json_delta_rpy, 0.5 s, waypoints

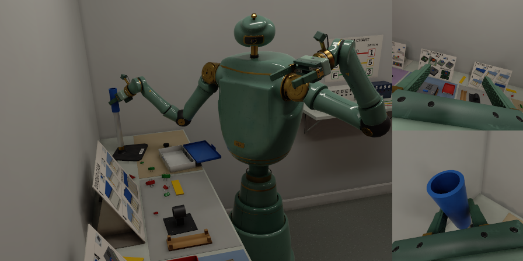R 342 -734 1115, 33 -79 -51, -92 -39 1, 41. L 394 387 1404, 88 -37 -29, -41 -91 -5, 110. Base. Camera 1279 972 1658, -62 -69 -36, -73 68 -5

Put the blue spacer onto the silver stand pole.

{"right": {"position": {"x": -1.9, "y": 1.7, "z": -167.8}, "rotation": {"roll": 0.3, "pitch": 0.0, "yaw": 0.0}, "grip": 0.28}, "left": {"position": {"x": 0.3, "y": 0.2, "z": -0.2}}, "base": {"forward": 0.0, "left": -0.1, "turn_left": 0.0}}
